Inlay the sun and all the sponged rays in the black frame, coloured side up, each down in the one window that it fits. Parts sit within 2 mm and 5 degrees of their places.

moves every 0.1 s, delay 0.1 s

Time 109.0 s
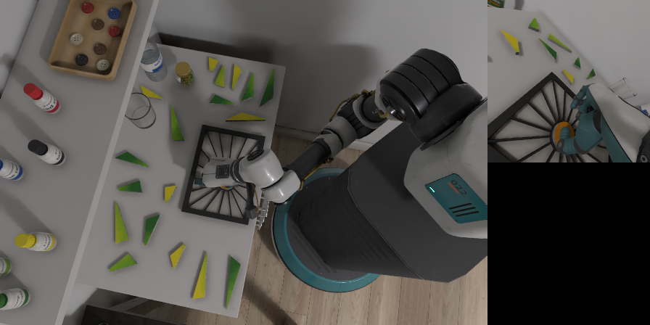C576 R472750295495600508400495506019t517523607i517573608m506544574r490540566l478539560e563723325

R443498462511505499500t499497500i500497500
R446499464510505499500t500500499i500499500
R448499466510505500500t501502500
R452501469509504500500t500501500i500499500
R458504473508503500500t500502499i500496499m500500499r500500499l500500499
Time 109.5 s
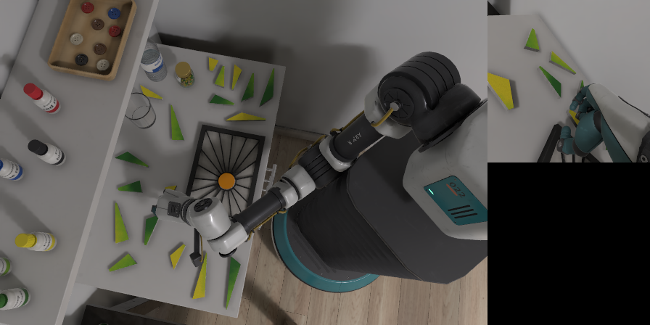C576 R445750278499597526401496514018t517523606i517569607m506544574r490540566l479539560e537715297

R463507476507503500500t500501500i500499500m500500501r500501500l500499500
R473509482505503500500t500501500i500501500r500501500l500500501
R485508490503502500500m500500501r500500501l500500501
R495506497
R500503499
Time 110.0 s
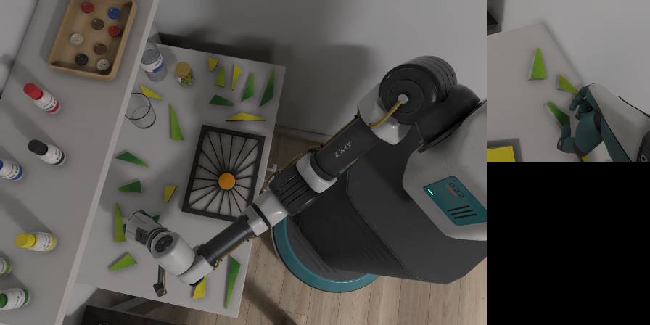C576 R430754269502594535402496518017t517524606i517569607m506544575r490540566l479539560e524704285

hold
hold
R501498500
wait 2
R502498501
hold
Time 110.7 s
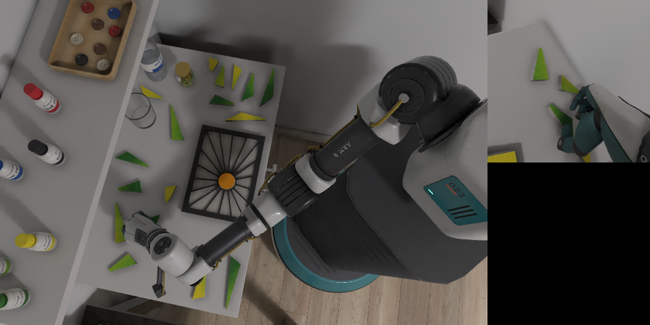C576 R430755269502594534402495518017t517524606i517569607m506544575r490540567l479539560e524705286

hold
hold
R502501500
R502505501
R502506501
R501505500
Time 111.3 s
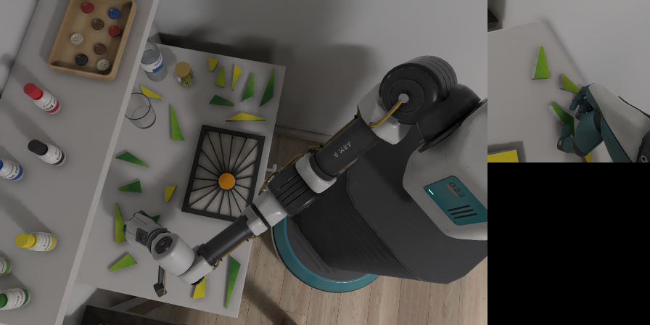C576 R430757269502594535402495518017t517524606i517569607m506544575r490540567l479539560e524705286

R501502500
R501501500
hold
hold
hold
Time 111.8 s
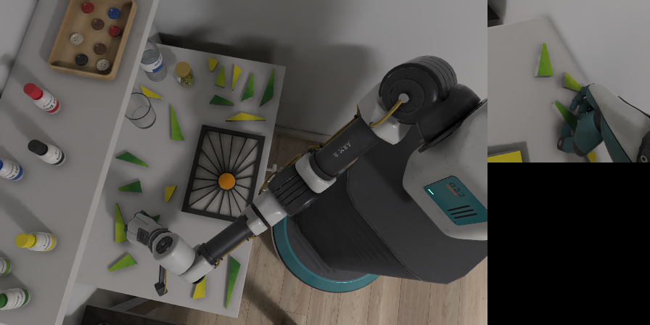C576 R430758269502594534402495518017t517524606i517569607m506544575r490540567l479539560e524705286

Rt501510500i500495500
hold
Rt501504500
Rt500497500i500499500
Rt500497499i501497499m500500499r500500499l500500499
Rt500501498i501495498m500500497r500500497l500500497
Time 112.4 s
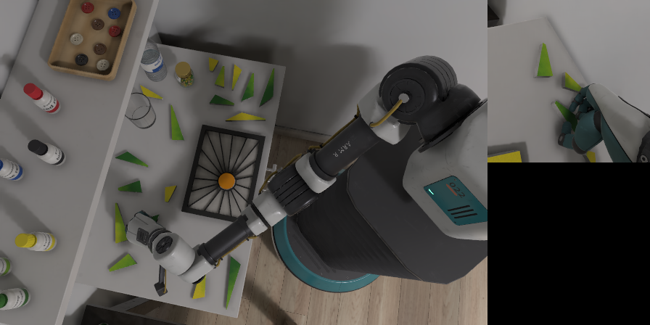C576 R430758269502594534402495518011t517528606i518565607m506544574r490540566l479539560e524705286

Rt500505498i501493498l501500497
Rt500504498m500500497r500500497
Rt501505498m500500497r500500497l501501497
Rm500500497r500500497
Rm500500497r500500497
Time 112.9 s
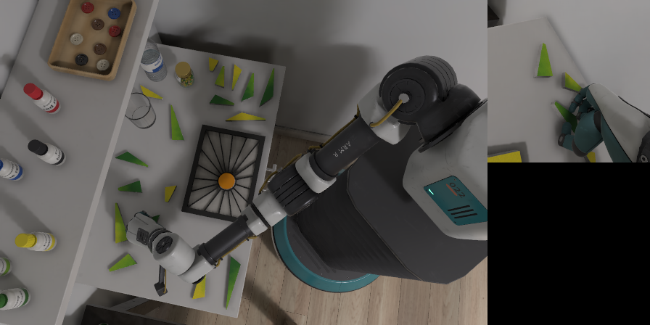C576 R430758269502594534402495518010t518529606i518564608m506544569r490540562l479540555e524705286

Rt500505498i501494497m500500497r500500497l500500498
Ri501493497m500500497l500500498
Rm500500497r500501497l500500498
Rm500500497l500501498
Rt500506498
R502499499m500501498r499501499
hold
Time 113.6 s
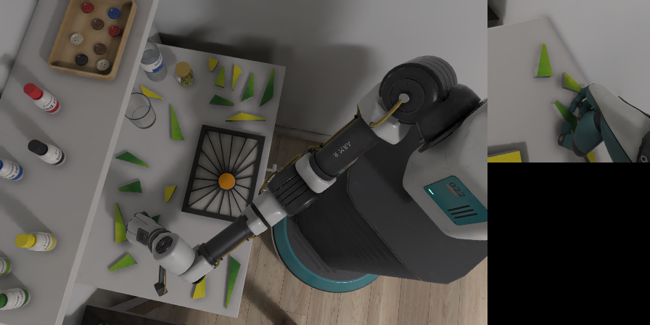C576 R430758269502594534402495518010t518529607i518564608m506544564r490541557l479541552e524705286

Rr499501499l500501499
hold
hold
R502488501
R504478503500498500500
R511475511501492501500
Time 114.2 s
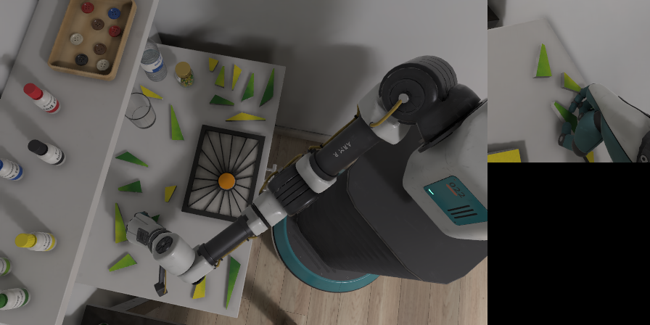C576 R431754269501594534402495517010t517529607i518564608m506545563r490542556l478542551e525706286

R519481520501486500500
R526486529501481500500
R531491536502477500500
R536496541502473500500
R539498545503470500500
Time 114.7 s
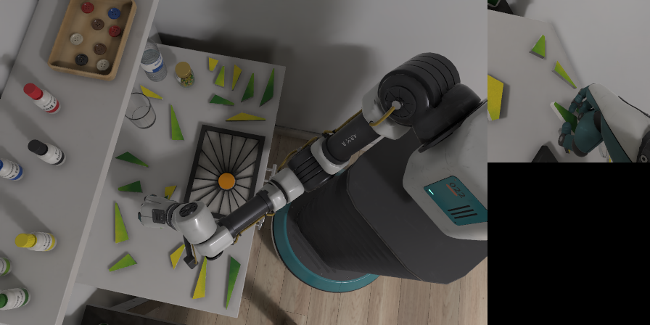C576 R443749284489593535402495483010t517529607i518564608m506545563r490542556l478542551e541719308

R541498547503469500500
R541498546502470501500
R539499545502470501500
R535500539502473500500
R531502535502476500500
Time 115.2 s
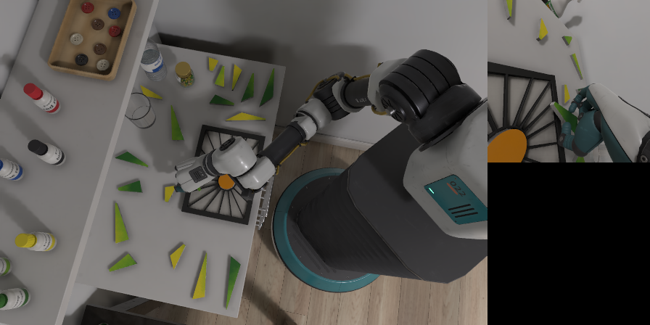C576 R462749307471591529423496436010t517529607i518564608m506545563r490542556l478542551e556712357

R524503526501482500500
R514504514500489500500
R505502503
R501501499500499499500
hold
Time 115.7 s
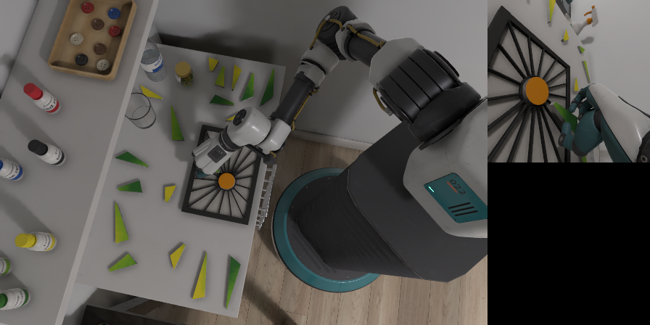C576 R468751314466591524436496424010t517529607i518564608m506545563r490542556l478542551e555695377

hold
hold
hold
hold
R498499498
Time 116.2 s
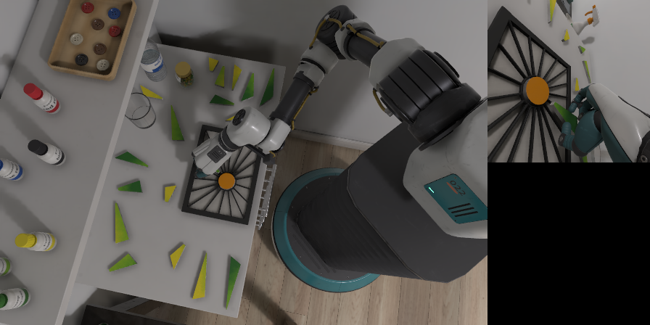C576 R468751314467591524436497424010t517529607i518564608m506545563r490542556l478542551e554695377

hold
hold
hold
R500502499
R500504499
R500505498
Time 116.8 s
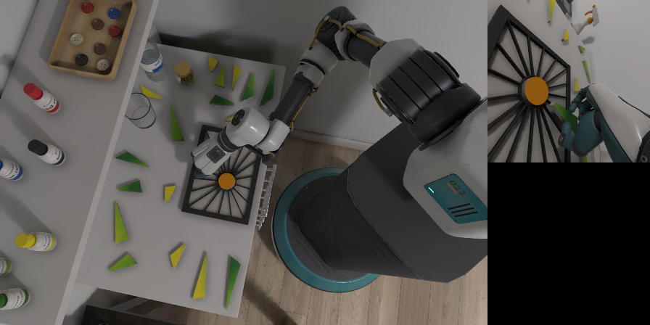C576 R468752314467591524436497424010t517529607i518564608m506545563r490542556l478542551e555696376

R500505498
R501503497
R502501496
R503500496
R502500497499500499500
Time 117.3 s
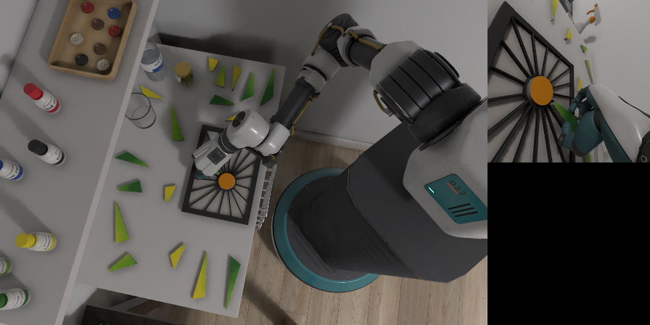C576 R468754313467591524436497424010t517529607i518564608m506545563r490542556l478542551e557699374

R501501498497500497500
R500501499496501495500
R499501500496501495500t500507497i502492497r500501499
R499501500497500496500t500505498i501494498
Rt500502499i500498499r500501500
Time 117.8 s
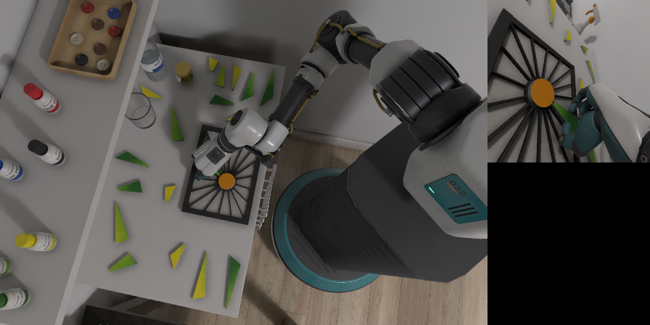C576 R469755313472594519435496424010t517529607i518563608m506545563r490542556l478542551e554695377

Rt500499500i499501500r500499500
Rt500496500i499504500
hold
hold
Ri500502500m500499503r500499502l500499501
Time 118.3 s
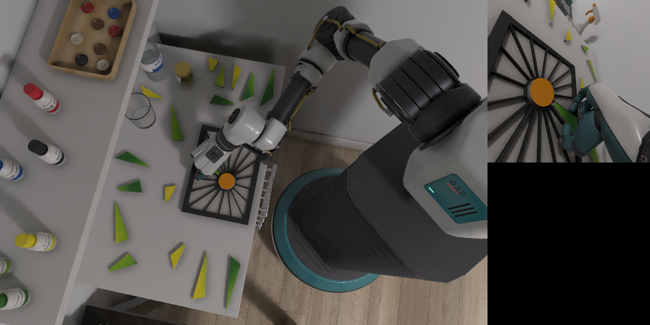C576 R469755313473595519435496424015t517525607i517567608m506545563r490542556l478542551e553695377

Rt500501500m500500506r500499506l501497503
Rm500500506l500499504
Rm500500506l500499503
Rm500499505r500500502l500501504
Rm500499504r500500502l501499504
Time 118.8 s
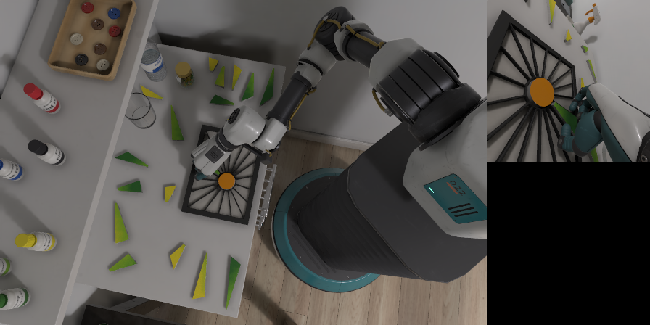C576 R469755313473595519435496424015t517526607i517568608m506544570r490541562l478540555e553695377

Rm500500503r500500502l501499504
R500498498r500500502
R499492498r500500502
R496486499500499500500t500499499r500500502
R483485501499497499500
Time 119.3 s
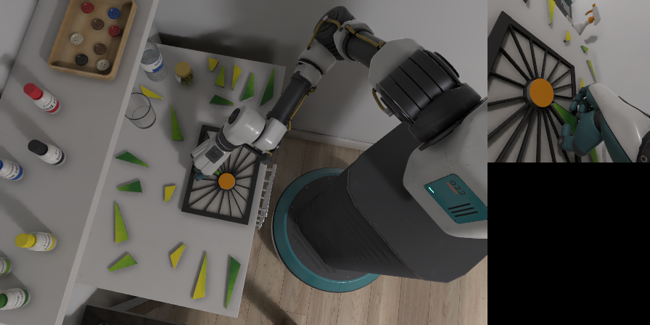C576 R468753313473595518435496424015t517526607i517568608m506544574r490540565l479539559e551692379

R467487502498495498500
R452492503498493497500
R445496504497492496500
R442498504497492497500
R442498504497491497500
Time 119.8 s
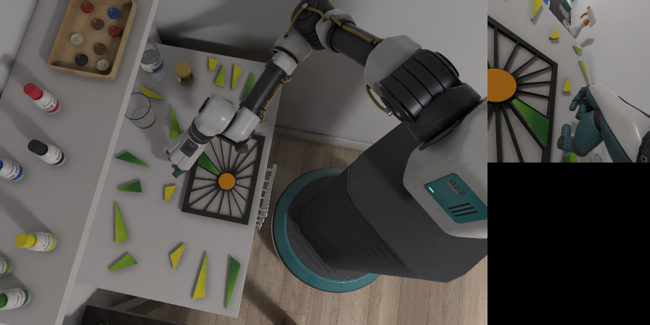C576 R448750315476596512443496418015t517525606i517568608m506544574r490540566l479539559e534688375

R445499503497491497500
R448499503497491497500
R455502502498493497500
R462505501499494498500
R468507501499494498500
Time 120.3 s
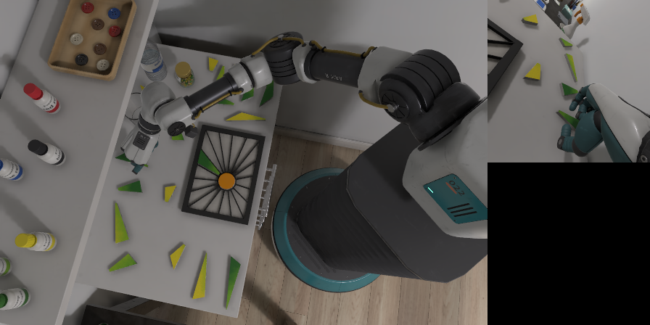C576 R422751317481598505455495411015t517525606i517568608m506544574r490540566l479539559e516694353

R478507501
R489506500500498500500
R497505501
hold
R502498500500500500500
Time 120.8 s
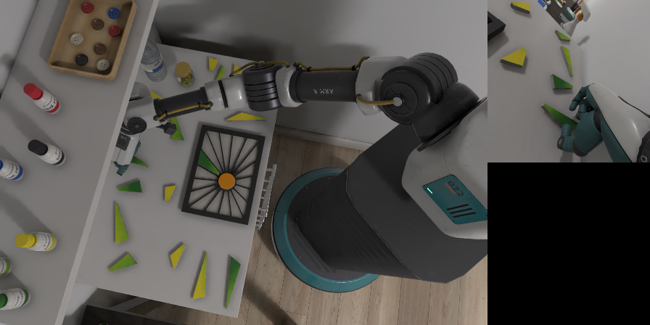C576 R414755317482598503459495409015t517525606i517568608m506544574r490540566l479539559e509692342

hold
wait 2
R502498500
R503497501
R504497501
R503497500
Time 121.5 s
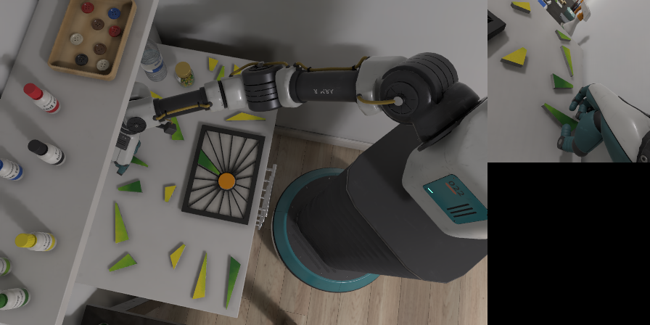C576 R414755317482598502459495409015t517525606i517568608m506544574r490540566l479539559e509692342

hold
hold
hold
R502502500
R502505500
R502507499
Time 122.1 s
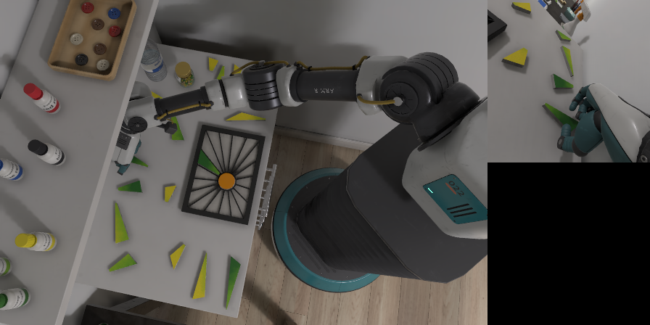C576 R415756317482598502459495409015t517525606i517568608m506544574r490540566l479539559e509693342

R501505499
hold
R502500500
R502499500
Rt500505501i500495500
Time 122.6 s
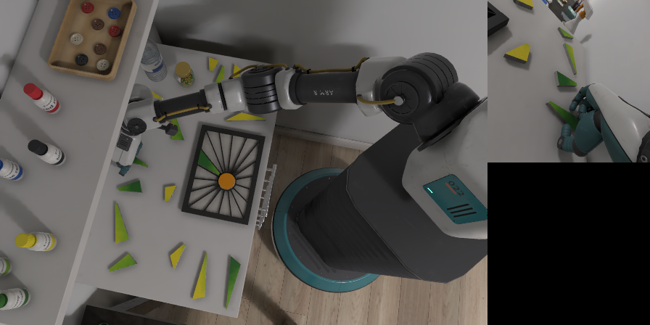C576 R414758317482598502459495409015t517525606i517568608m506544574r490540566l479539559e508693340

hold
Rt500504500i500494499
Ri501494500
Rt500501500
Rt500498499i500499499
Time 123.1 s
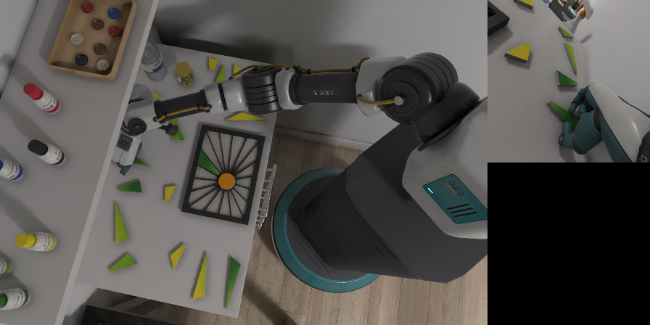C576 R414758317482598502459495409009t517529607i518562608m506544574r490540566l479539559e508693340

Rt500502498i500498497m500500498r500500499l500500499
Rt501505497i501496496m500500497r500500497l501500497
Ri501496498m500500497
Rt500506498i501493498m500500497r500500497
Rt500505498m500500497r500500497l501500497
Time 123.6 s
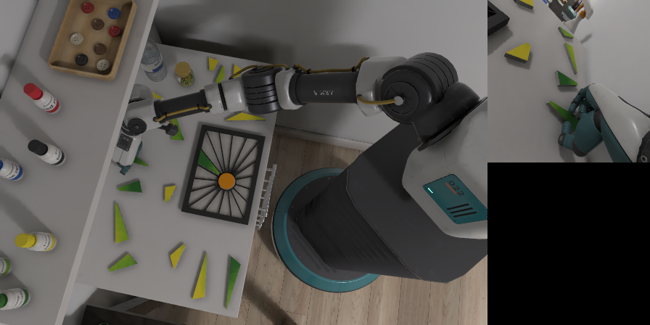C576 R414758317482598502459495409008t518530606i518563608m506544571r490540563l479539557e508693340

Rm500500497
Rm500500497r500500497
R502496500m500500497r500501497l500500498
R502487499
R505478498500498501500m500500497r500501497l500501498
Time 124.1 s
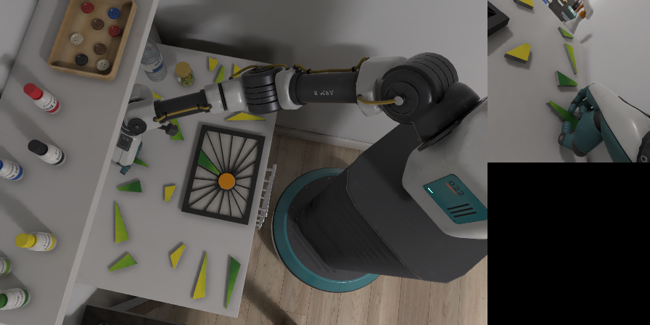C576 R414757317482598502459495409008t518530607i518562608m506544566r490541559l479539553e509693341

R517474492500492501500
R532477484501485501500
R546486477501478501500m500501498r499501499l500501499
R553494474501475502500
R555498472500473502500
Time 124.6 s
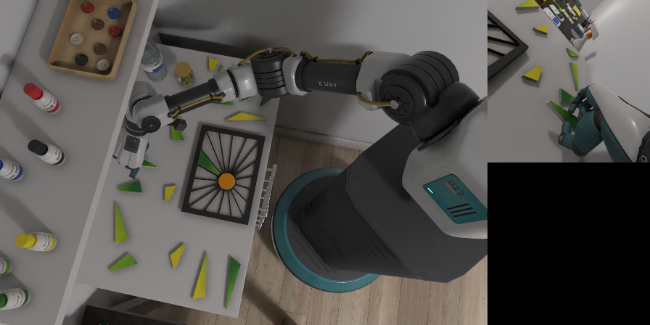C576 R427749311480598500481496402008t518530607i518562608m506545563r490541557l479540551e517693355

R554499472500473501500r500502499l500501500
R554500472500472501500
R553501472499473501500
R551502473499474501500
R545504477499477501500
